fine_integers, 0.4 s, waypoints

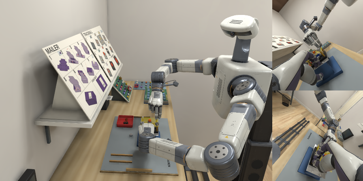R 424 -20 993, 0 1 -100, 7 100 1, 3, tips 20 37 123, 23 51 123, 7 60 126, -10 43 56, -22 41 51. L 467 104 935, 2 -59 -81, -1 81 -59, 27, tips 15 -26 124, 24 -67 125, 6 -68 125, -10 -40 66, -22 -39 59. Base. Camera 471 1118 1579, 6 -93 -36, -100 -8 2
42365,-1969,99283,-1066,-31375,-168,322,2025,3711,12335,2295,5076,12280,673,5991,12571,-980,4293,5564,-2168,4143,5119,46749,10359,93518,-226,29693,-9719,2667,1507,-2607,12401,2421,-6750,12495,639,-6798,12532,-997,-3994,6620,-2162,-3872,5907,0,0,0

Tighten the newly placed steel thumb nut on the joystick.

42551,-2007,99191,-1034,-31357,-112,0,1255,5192,11742,2195,5005,12301,585,4492,11871,-991,4315,5523,-2095,4058,5200,46660,10371,92396,-255,29903,-9435,1164,1494,-2613,12399,2424,-6751,12492,580,-5689,12307,-999,-3994,6627,-2141,-3874,5916,1,4,3
